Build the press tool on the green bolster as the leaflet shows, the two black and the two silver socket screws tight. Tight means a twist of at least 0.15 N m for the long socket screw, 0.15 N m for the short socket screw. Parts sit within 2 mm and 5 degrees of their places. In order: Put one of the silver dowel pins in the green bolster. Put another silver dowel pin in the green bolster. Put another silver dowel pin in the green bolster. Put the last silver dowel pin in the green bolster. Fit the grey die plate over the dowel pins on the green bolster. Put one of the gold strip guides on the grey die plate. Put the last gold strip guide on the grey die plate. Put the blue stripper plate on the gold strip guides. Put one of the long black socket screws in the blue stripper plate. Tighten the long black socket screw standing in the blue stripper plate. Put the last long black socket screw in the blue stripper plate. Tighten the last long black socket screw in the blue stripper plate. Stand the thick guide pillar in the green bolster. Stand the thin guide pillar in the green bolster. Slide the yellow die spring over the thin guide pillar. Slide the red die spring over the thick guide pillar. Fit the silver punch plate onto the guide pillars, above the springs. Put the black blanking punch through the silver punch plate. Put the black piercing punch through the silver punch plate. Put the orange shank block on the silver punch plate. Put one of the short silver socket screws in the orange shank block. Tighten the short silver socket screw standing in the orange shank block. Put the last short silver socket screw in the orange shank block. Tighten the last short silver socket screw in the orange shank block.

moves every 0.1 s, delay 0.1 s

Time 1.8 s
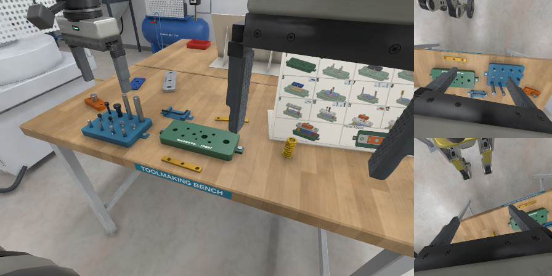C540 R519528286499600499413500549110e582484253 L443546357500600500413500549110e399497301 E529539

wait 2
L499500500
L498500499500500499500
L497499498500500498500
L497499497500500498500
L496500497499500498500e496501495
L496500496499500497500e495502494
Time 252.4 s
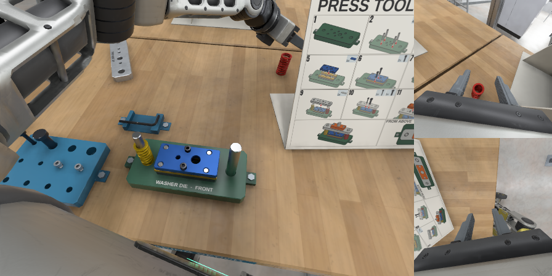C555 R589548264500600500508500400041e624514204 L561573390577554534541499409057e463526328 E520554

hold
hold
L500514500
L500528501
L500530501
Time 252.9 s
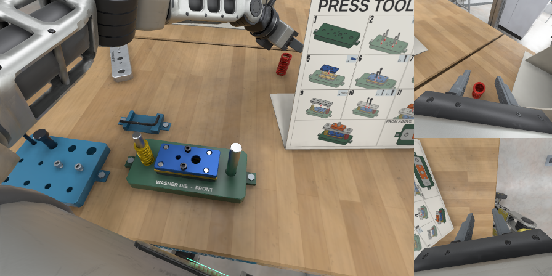C555 R589548264500600500508500400041e624514204 L561577390577554535541500409057e464528328 E520554

L499523501
L499517500
L500513500
L500508500
L500505500
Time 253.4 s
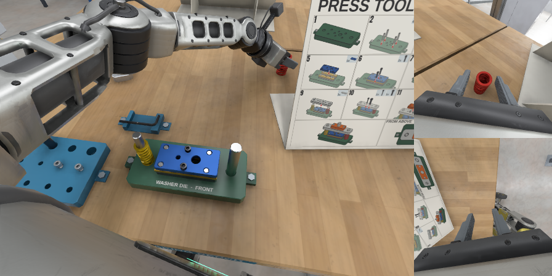C555 R589548264500600500508500400041e624514204 L561589390577554534541500409057e466538326 E520554

hold
hold
hold
L500499500500499500460
L501499499500499500460
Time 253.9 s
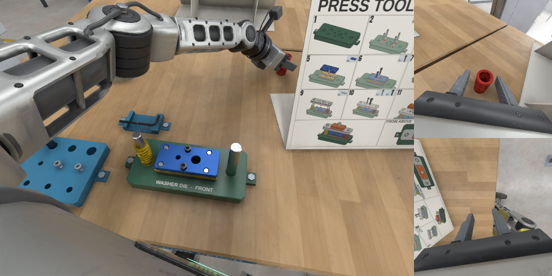C555 R589548264500600500508500400041e624514204 L561590390577554535541500409057e466539326 E520554

L500499500501500500460
L500499500500500500490
L500499500500500500490
L501499500500500500490
L500500500
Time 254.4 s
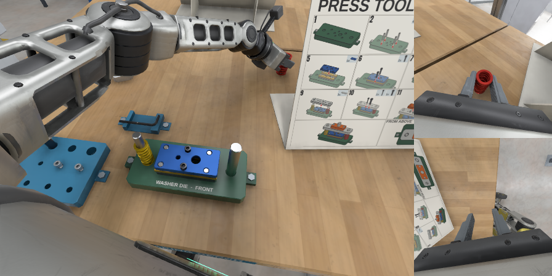C555 R589548264500600500508500400041e624514204 L561589390577554535542500409030e466538326 E520554

hold
hold
hold
L500487500
L498474499500502500500
L487465494500505500500
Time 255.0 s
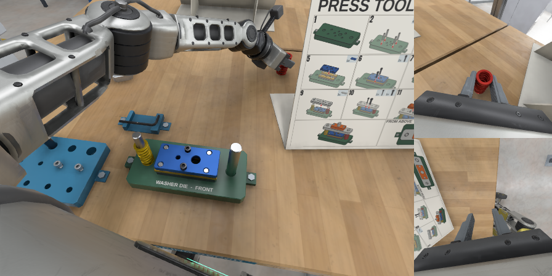C555 R589548264500600500508500400041e624514204 L561588390577554535542500409030e465537327 E520554

L474465487500508500500
L460470482500511500500
L452478477500513500500e440488502
L449482474500514500500
L450483470500515500500
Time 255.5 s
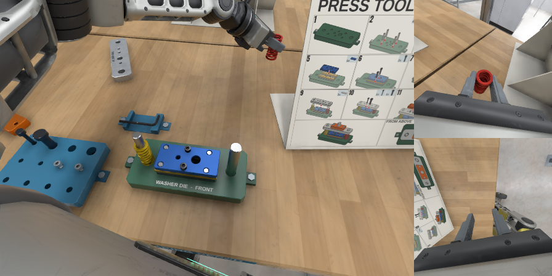C555 R589548264500600500508500400041e624514204 L545572383581554523527501404030e443525330 E520554

L454481464500516500500
L458482458499516500500
L465482452499516500500
L472483448500517500500e464495482
L480484443500517500500e473493485
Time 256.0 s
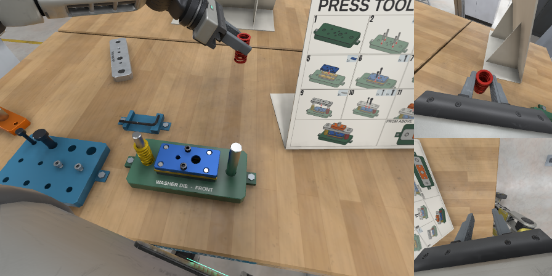C555 R589548264500600500508500400041e624514204 L521562362584554500500500400030e415524323 E520554

L487485440499517500500e477495486
L493486438500516500500e483497489
L496487438500516500500e487496491
L498487438499515500500e492496494
L498488438499515500500e493497495
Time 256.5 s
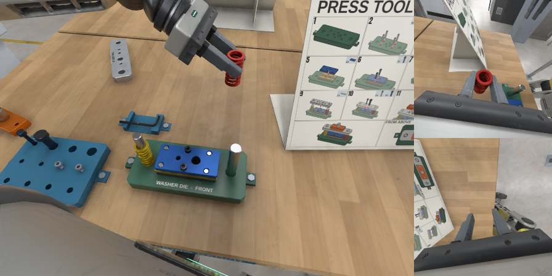C555 R589548264500600500508500400041e624514204 L514555330580554476471501404030e403522316 E520554

L498488439500514500500e497495497
L498492442500513500500e497494498
L498504456499510500500
L499518473499507500500
L500522488
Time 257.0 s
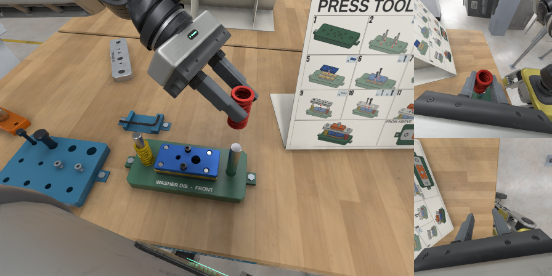C555 R589548264500600500508500400041e624514204 L513551300572555458449501414030e401519314 E520554

L500519496500502500500
L500511499
hold
hold
hold
